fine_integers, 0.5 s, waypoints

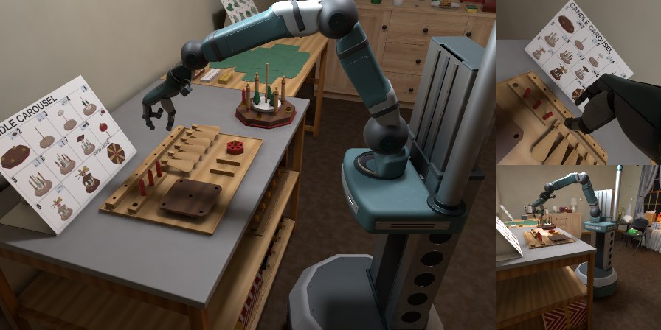R 680 -61 947, 1 0 -100, 99 -12 1, 19, tips 15 23 124, 16 70 126, 7 44 74. Base. Camera 423 937 1486, 1 -83 -56, -100 -1 -1
68041,-6091,94736,23426,20766,123,1905,1550,2294,12435,1551,7045,12569,660,4353,7392,0,0,0

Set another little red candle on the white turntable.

72469,3267,89499,21829,22441,226,1914,1552,2250,12431,1522,7083,12522,655,4374,7401,-2,-1,-6
